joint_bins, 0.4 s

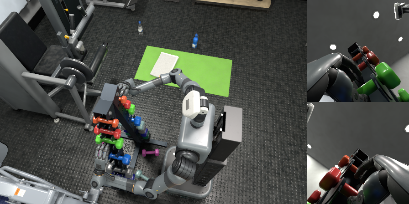R joints 31 57 -46 86 19 76 61, 540 -150 1071, 2 100 2, 1 -2 100, 42, tips 17 17 124, 26 76 124, 6 76 124, -15 76 121. L joints 25 23 -13 56 -24 95 79, 547 156 972, -2 -100 3, -1 -3 -100, 44, tips 16 -17 124, 26 -77 125, 6 -77 125, -15 -78 121. Torso joints 601. Base. Camera 129 503 2234, 15 -49 -86, -97 -22 -4

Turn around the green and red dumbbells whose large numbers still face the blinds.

131 119 125 133 125 116 122 113 128 128 128 128 128 128 128 128 128 128 128 128 127 117 128 133 119 119 125 117 128 128 128 128 128 128 128 128 128 128 128 128 128 128 128 128
